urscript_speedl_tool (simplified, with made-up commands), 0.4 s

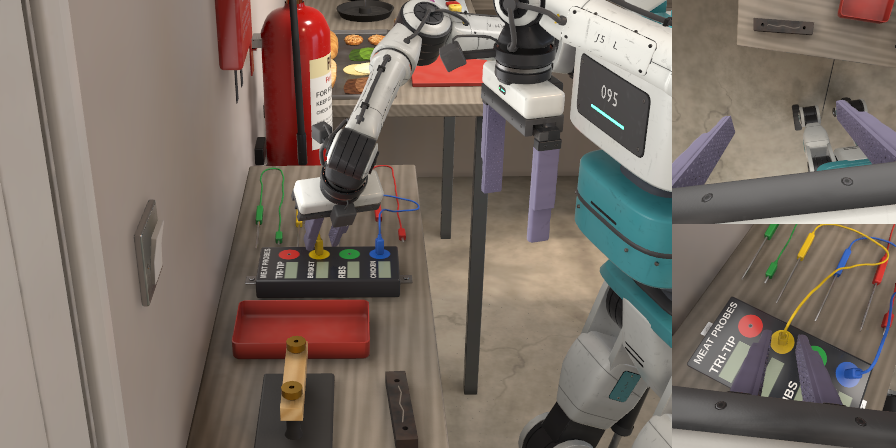R -37 797 1506, -19 82 55, 95 2 31, 31. L 207 563 1143, 0 100 0, -26 0 97, 128. Base. Camera 865, -1 46 89, 100 2 0

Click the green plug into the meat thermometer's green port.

right: speedl(in_tool([0.080, 0.015, -0.065, 0.01, -0.70, 0.16]), a=5)
right: rq_move(193)
left: speedl(in_tool([0.000, 0.000, 0.000, 0.00, 0.00, 0.00]), a=5)
left: rq_move(0)
set_base([0.000, 0.000, 0.000])
